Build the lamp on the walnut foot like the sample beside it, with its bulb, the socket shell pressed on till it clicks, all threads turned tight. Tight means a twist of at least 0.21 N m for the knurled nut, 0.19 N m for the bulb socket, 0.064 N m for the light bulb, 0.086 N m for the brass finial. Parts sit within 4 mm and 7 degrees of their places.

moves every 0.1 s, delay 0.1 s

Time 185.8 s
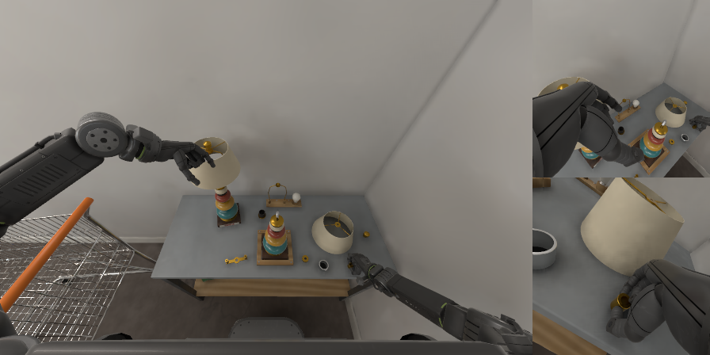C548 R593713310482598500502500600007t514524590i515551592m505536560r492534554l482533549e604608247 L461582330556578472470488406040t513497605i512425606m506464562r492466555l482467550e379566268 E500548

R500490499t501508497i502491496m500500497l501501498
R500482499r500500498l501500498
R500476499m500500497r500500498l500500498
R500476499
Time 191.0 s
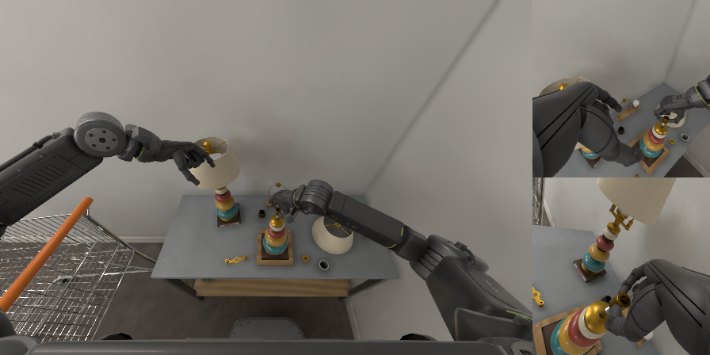C548 R511634332488599493442499582007t516525590i516551592m505537553r491536547l482535543e595600279 L461582330556578472470488406040t513497605i512425606m506464562r492466555l482467550e379566268 E500548

R500525498
R500531498
R501528499
R501518499
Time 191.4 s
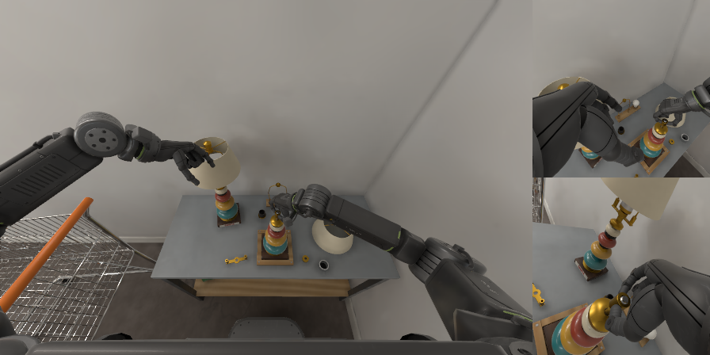C548 R510641332488599493442499582007t516525590i516551592m505537553r491536547l482535543e594602277 L461582330556578472470488406040t513497605i512425606m506464562r492466555l482467550e379566268 E500548

Rt500506498i500493497
Rt500502499i500497499
Rt500499500i500501500
Rt500498500
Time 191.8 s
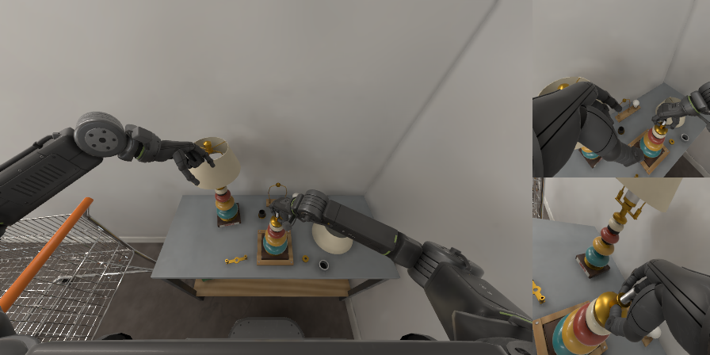C548 R511644332488599493442499582007t516524591i516551592m505537553r491536547l482535543e594603277 L461582330556578472470488406040t513497605i512425606m506464562r492466555l482467550e379566268 E500548

Rt500498500i500502500
Rt500497500i500502500
Rt499495500i500507499m500500501r500499501l500500501
Rt498493500i499509499m500499505r500499504l500499503
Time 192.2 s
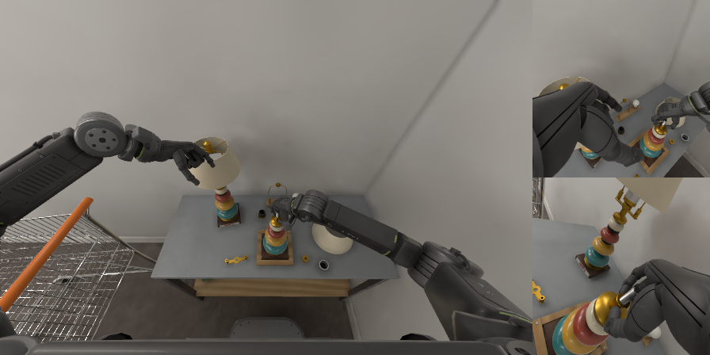C548 R511644332488599493442499582012t516521591i516554592m505537553r491536547l482535543e594603277 L461582330556578472470488406040t513497605i512425606m506464562r492466555l482467550e379566268 E500548

Rt498496500i498507499m500500505r500499503l500499502
Rm500500505r500499505l501499504
Rt499500500m500500505r500499504l500500503
Rr500499504
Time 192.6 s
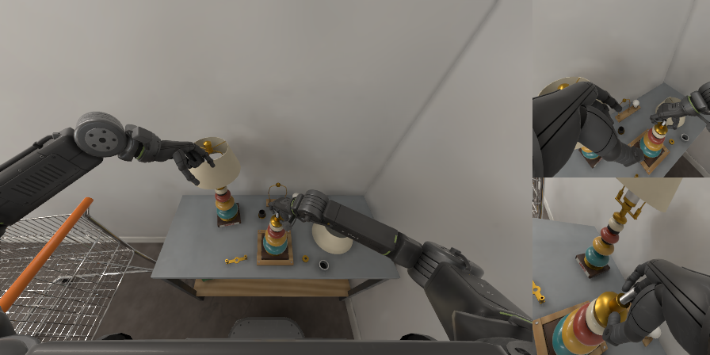C548 R511644332488599493442499582021t514516591i514562591m505537559r491534552l482534547e594603277 L461582330556578472470488406040t513497605i512425606m506464562r492466555l482467550e379566268 E500548

Ri499500500r500500502l500500501
Rm500500501
hold
Rl500500501
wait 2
Lt500502500i500498500
Rl501499500 Lt500506500i500493500
Lt500510499i500489499
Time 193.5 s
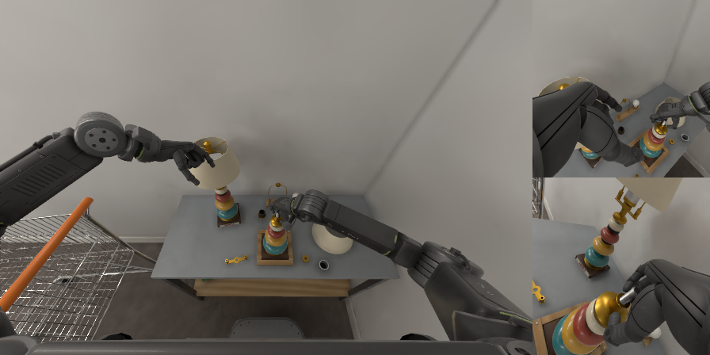C548 R511644332488599493442499582021t514516591i514562591m505537562r491534555l481534549e594603277 L461582330556578472470488406042t512498605i512423606m506464562r492466555l482467550e379566268 E500548

Lt500511499i500490498
Rl500500501
hold
hold
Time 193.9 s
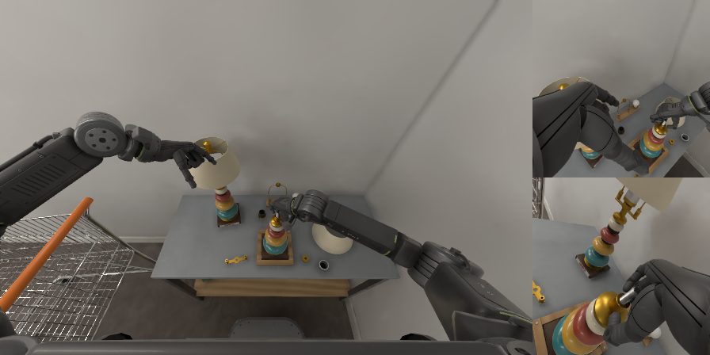C548 R511644332488599493442499582021t514516591i514562591m505537562r491534555l482533550e594603277 L461582330556578472470488406060t512510603i512412604m506464562r492466555l482467550e379566268 E500548

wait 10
R503485500 L501516496501501501500t500492500i500509499
R506470501500500501500 L502535493502502502500t500488497i500516491
R513457504499502502500 L502555490503503504500t500486490i500516487e497510488
R522453508497505505500 L502566488504504505500t500487487i501511489e498512488
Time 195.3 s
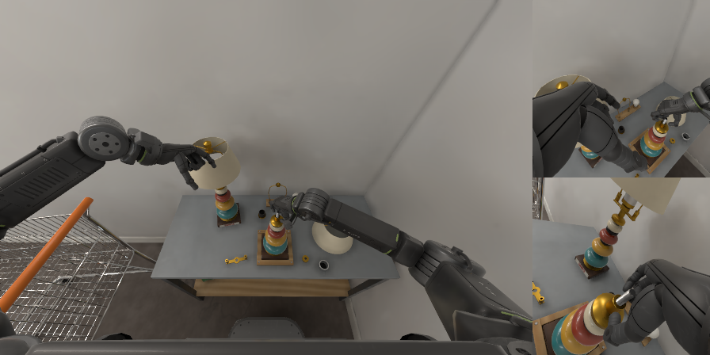C548 R512640332488599493443498582021t514516591i514562591m505537562r491534555l482533550e596600278 L461587329555579472469488406042t513500602i512426599m506464562r492466555l482467550e378568266 E500548

R536456513494510509500 L502572487504504506500t501489490i501503495e499514489
R548461518492513512500 L502574487504504506500t500495495i500503499
R557466519489516515500e534478481 L503575488505503507500t500497498i500503500
R562468519488518517500 L503575489505503507500t500498500i500501500
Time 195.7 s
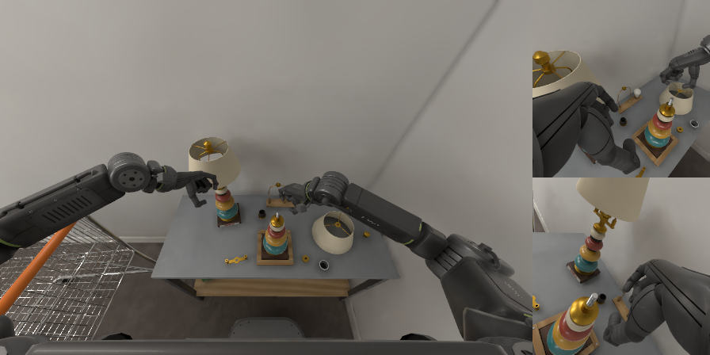C548 R522626337478597489451499587021t514516591i514562591m505537562r491534555l482533550e605593275 L461610326549583473465490407027t513488591i513433591m506464562r492466555l482467550e378573262 E500548

R564468515485519519500 L503575490506502508500t500494499i500504499m500500499r500500499l500500499
R563467512484519519500 L503575492506502508500t500499500i500501500m500499500r500500501l501500500
R561467507482519520500 L503576493506501508500t500498500i500504500r500500499
R557469504482519519500 L503576494506500509500t500501501i500500501r500500501l500500501
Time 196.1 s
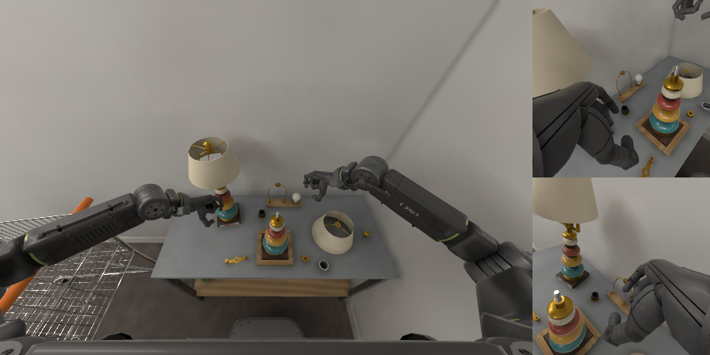C548 R541616342456588481470505595021t514516591i514562591m505537562r491534555l482533550e614585268 L461634324542588477464493407022t513484590i513436591m506463562r492466555l482467550e381582262 E500548

R548473501484516517500 L502576493507499509500t500501500
R536479500488513514500 L502576492507499510500
R522487499492508509500 L501576490507498509500i500499500
R511493499 L501575487506497509500
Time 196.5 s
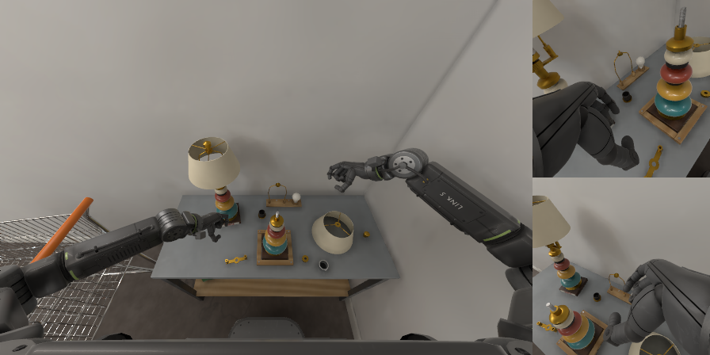C548 R555608342437575477485517597021t514516591i514562591m505537562r491534555l482533550e619580262 L462658322533593483464496407023t513485590i513436592m506463562r492466556l482467550e387594260 E500548

L500575484506496509500
L499574480505495509500e530541478
L498572478505494509500e532541474
L498568476505494509500
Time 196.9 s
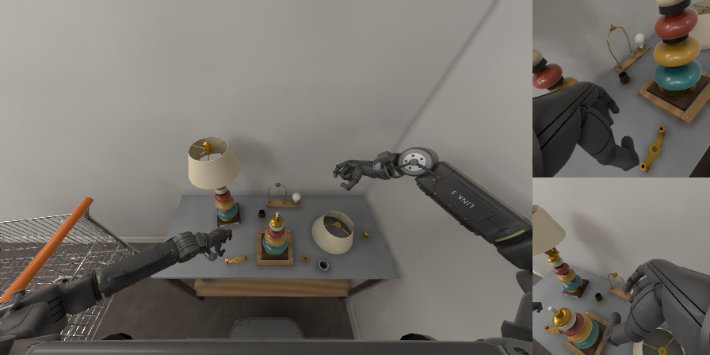C548 R557606342435572476486519597021t514516591i514562591m505537562r491534555l482533550e620579262 L462682318525596490468498405023t513485590i513436592m506463562r492466556l482467550e396606254 E500548

L497557478504494507500
L498544481503495506500
L498527488
L498514493
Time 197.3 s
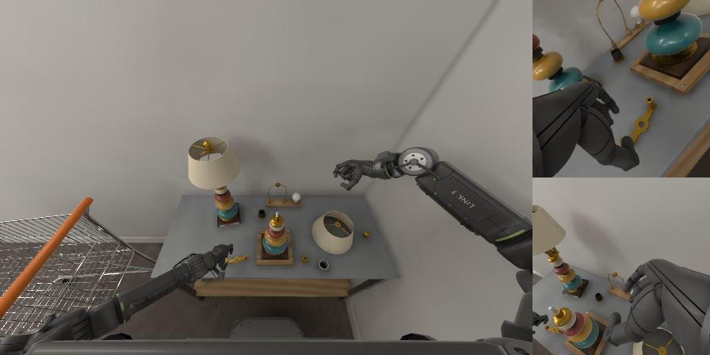C548 R557606342435572476486519597021t514516591i514562591m505537562r491534555l482533550e620579262 L461701311518598495474500403023t513485590i513436592m506463562r492466556l482467550e404615246 E500548

hold
L499501499
hold
hold
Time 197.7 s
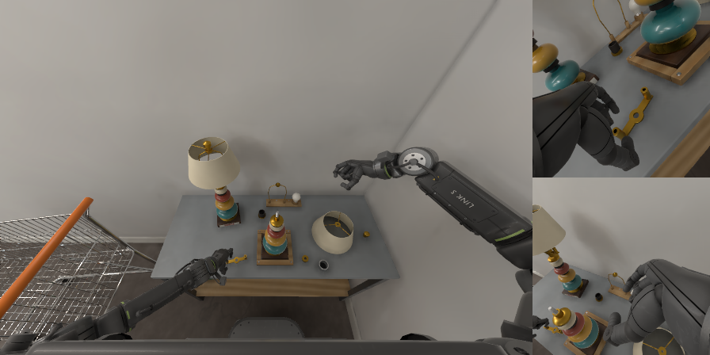C548 R557606342435572476486519597021t514516591i514562591m505537562r491534555l482533550e620579262 L461702311517598495475500403023t513485590i513436592m506463562r492466556l482467550e405616245 E500548

hold
L508507508
L516515515
L519522519
L517525516
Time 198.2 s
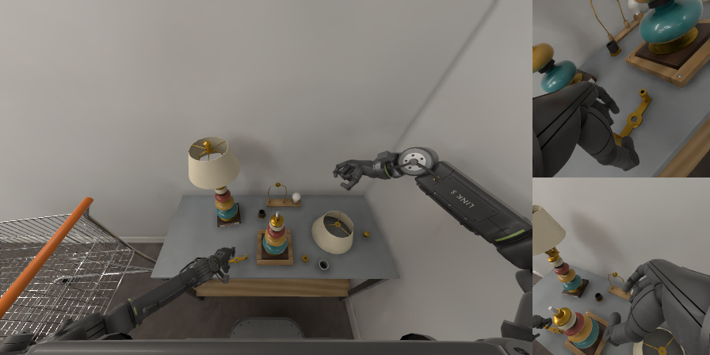C548 R557606342435572476486519597021t514516591i514562591m505537562r491534555l482533550e620579262 L465707315517598495474500403023t513485590i513436592m506463562r492466556l482467550e410619249 E500548

L511526510
L506524504
L502517501
hold
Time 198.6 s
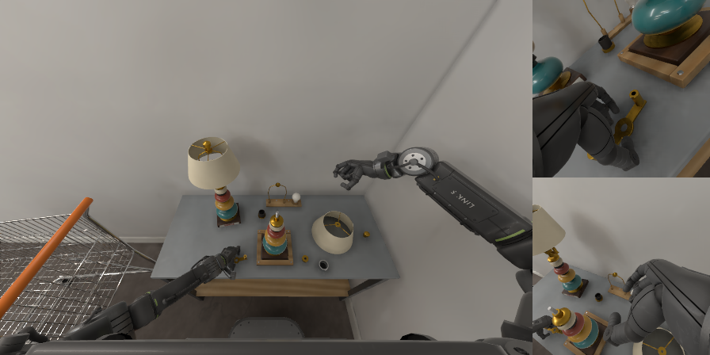C548 R557606342435572476486519597021t514516591i514562591m505537562r491534555l482533550e620579262 L467714317517598495474500403023t513485590i513436592m506463562r492466556l482467550e418622252 E500548

hold
Lt500498500i500503500
Lt501496500i501505500
hold
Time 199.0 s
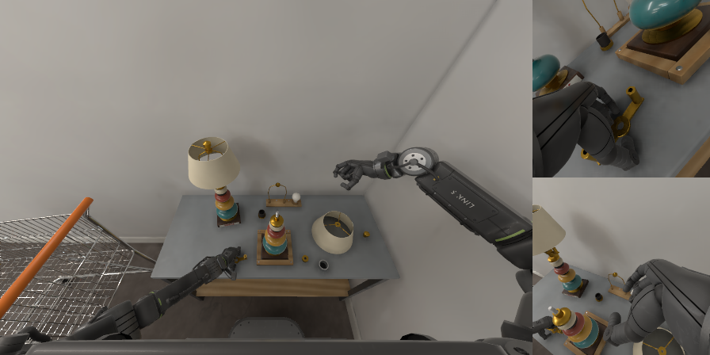C548 R557606342435572476486519597021t514516591i514562591m505537562r491534555l482533550e620579262 L467715317517598495475500403019t514483590i514439591m506463562r492466556l482467550e419622252 E500548

L499500499t501497500i501505500
Li500505500
Lt500498500i500505500
Lt500497500i500505500
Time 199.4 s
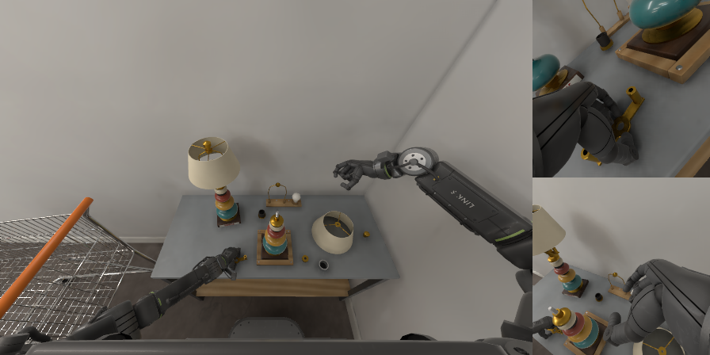C548 R557606342435572476486519597021t514516591i514562591m505537562r491534555l482533550e620579262 L467715317517598495475500403014t514480590i514445592m506463562r492466556l482467550e419622252 E500548

Lt500496500i500500501
Lt500499499i500502499r500500499l500500499
Lt500496499i501504498m500500498r500500498l500500498
L499499500i501505498m500500497r500500497l501500498
L500491500t500497499i501504498l501500498
L500482500i501505498m500500497r500500498l501500498
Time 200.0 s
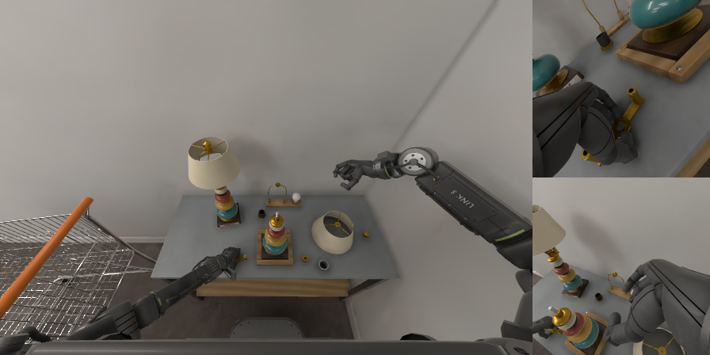C548 R557606342435572476486519597021t514516591i514562591m505537562r491534555l482533550e620579262 L467715317517598495475500403013t514479591i515444592m506463560r492466553l482467548e419622252 E500548

L500477499t500499499i500504499r500500498l500500498
L499477499t500500499i500503499m500500497r500500498l500500498
L499484499r500499498l500499499
Lt500499499m500500499l500499499
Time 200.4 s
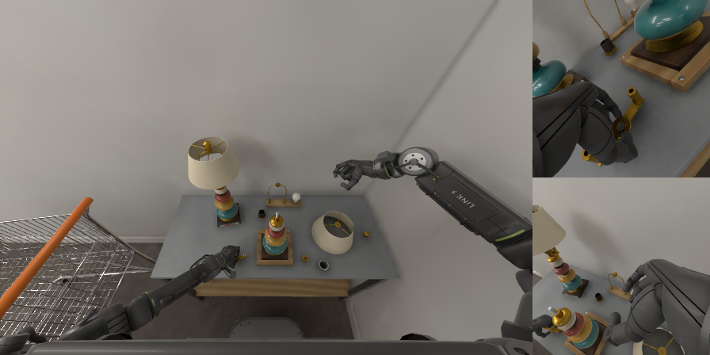C548 R557606342435572476486519597021t514516591i514562591m505537562r491534555l482533550e620579262 L467708317517598495475500403013t514480591i514445592m506463556r492466551l482467546e414620251 E500548

L500496499t500498499
Lt500497499i501503498r499499499
Li501504498m500500499l500500499
Li501505498m500500498r500499498l500499498
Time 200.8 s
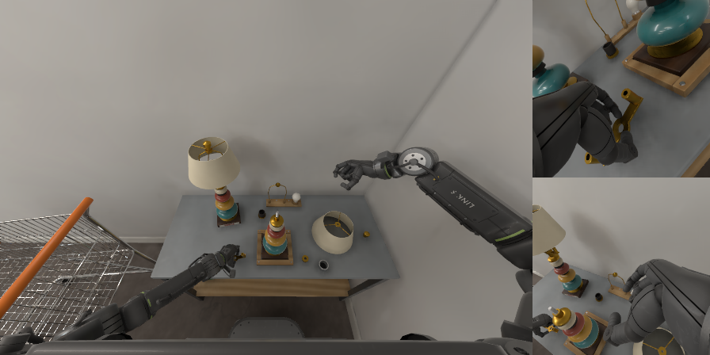C548 R557606342435572476486519597021t514516591i514562591m505537562r491534555l482533550e620579262 L467707317517598495475500403012t515479591i515445591m506463556r492465550l482466545e413620251 E500548

L500497500t500497498
L502485507t500495498i501507498m500499498r500499498
L505470514499501500500l500500499
L509454522499503501500e482483525
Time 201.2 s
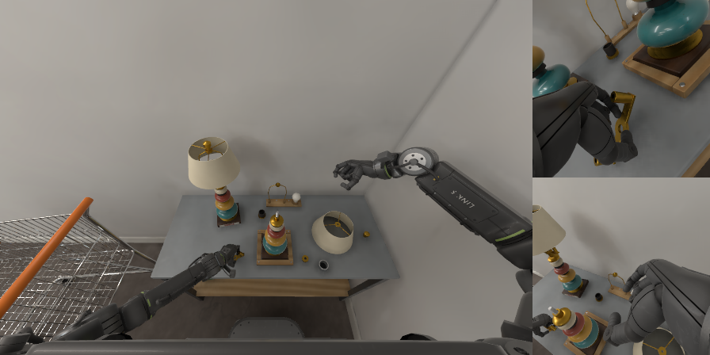C548 R557606342435572476486519597021t514516591i514562591m505537562r491534555l482533550e620579262 L467705318517598495475500403012t515478591i515445592m506462553r492464548l482465543e412619252 E500548

L511444526498504501500
L514437527498504501500
L515434526498503501500
L517432523498503502500
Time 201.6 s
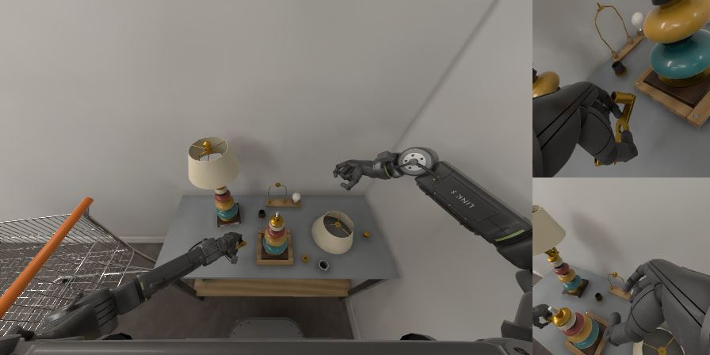C548 R557606342435572476486519597021t514516591i514562591m505537562r491534555l482533550e620579262 L471688326516598493471498404012t515478591i515445592m506462553r492464547l482465543e406613261 E500548

L518432521498502502500
L520431518498502503500
L521431516499501503500e504485530
L523431513499500503500e508486532
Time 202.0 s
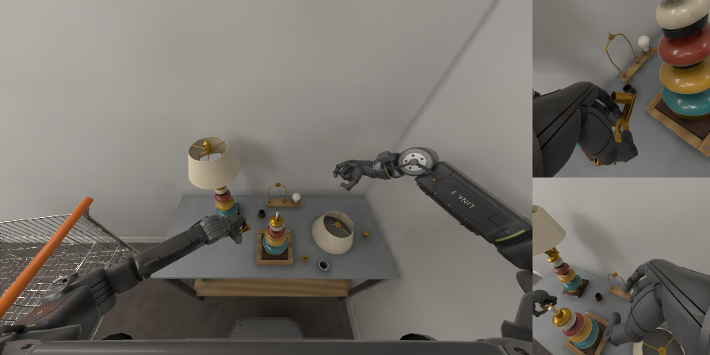C548 R557606342435572476486519597021t514516591i514562591m505537562r491534555l482533550e620579262 L478664334513599491469495405012t515478591i515445592m506462553r492464547l482465543e406608269 E500548

L524431511499500504500e512486533
L528433508499500504500e518486536
L533435505499500504500e520479543
L543443499500500503500e525472549
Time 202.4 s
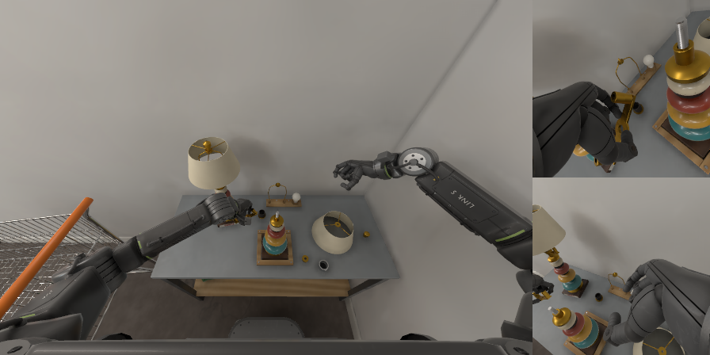C548 R557607342435572476486519597021t514516591i514562591m505537562r491534555l482533550e620579262 L486643337509599490470493405012t515478591i515445592m506462553r492464547l482465543e410603280 E500548

L551452493500500503500e530467552
L556464488e536465550
L556475485501500502500e539463546
L545491486e533469535
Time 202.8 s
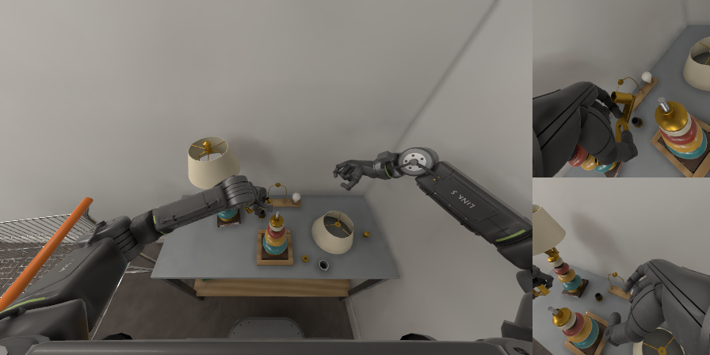C548 R556606342435572476486519597021t514516591i514562591m505537562r491534555l482533550e620579261 L501631335506599490470492405012t515478591i515445592m506462553r492464547l482465543e420593296 E500548

L530504489e524477523
L515508493500500501500e513487512
hold
L501502498
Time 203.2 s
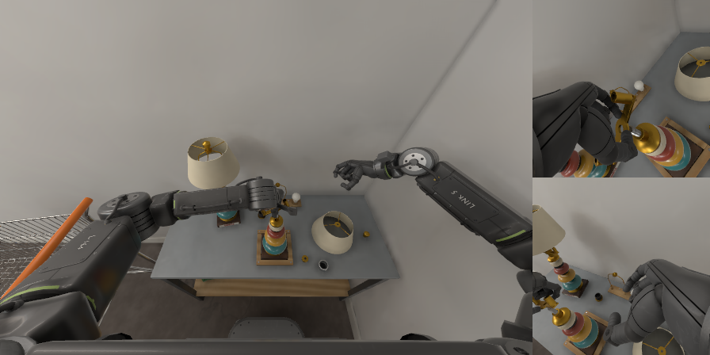C548 R556606342435572476486519597021t514516591i514562591m505537562r491534555l482533550e619579261 L510631332505599491470493405012t515478591i515445592m506462553r492464547l482465543e426587301 E500548

hold
hold
hold
L499500498500504499500e497493503
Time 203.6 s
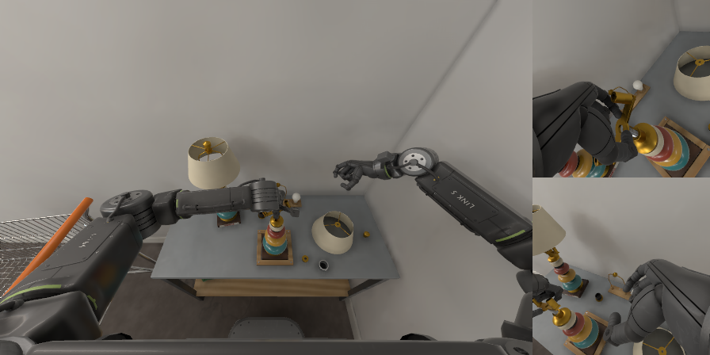C548 R556607342435572476486519597021t514516591i514562591m505537562r491534555l482533550e620579261 L511631332504599491470492405012t515478591i515445592m506462553r492464547l482465543e426587301 E500548

L499501497500508499500e495487505
L499502497500510499500
L499501497500510500500
L499501498
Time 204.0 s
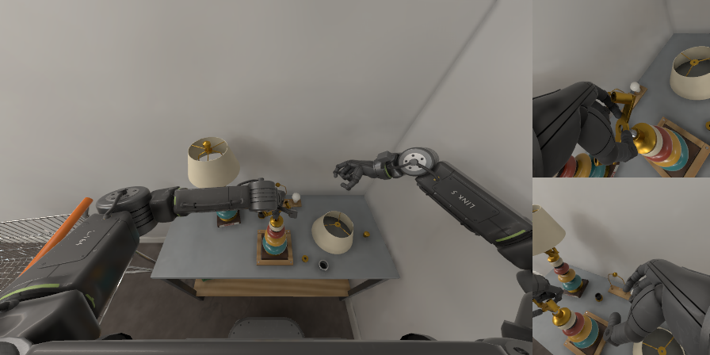C548 R556606342435572476486519597021t514516591i514562591m505537562r491534555l482533550e620579261 L511632331504599490463493407012t515478591i515445592m506462553r492464547l482465543e425584303 E500548

hold
hold
hold
L499500499
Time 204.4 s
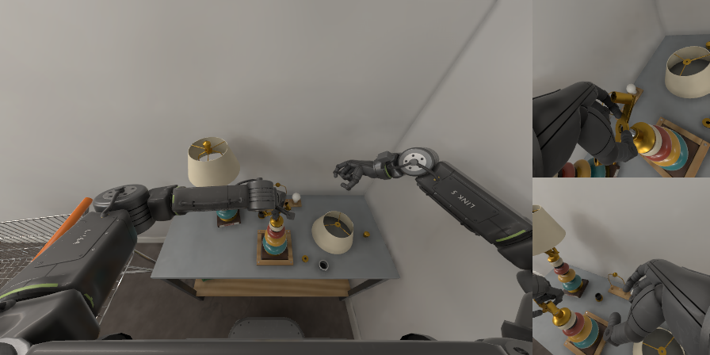C548 R556606342435572476486519597021t514516591i514562591m505537562r491534555l482533550e620579261 L511632331504599490459492409012t515478591i515445592m506462553r492464547l482465543e424584303 E500548

L498502498
L498505498
L498508498
L499510498t500496498i501505498
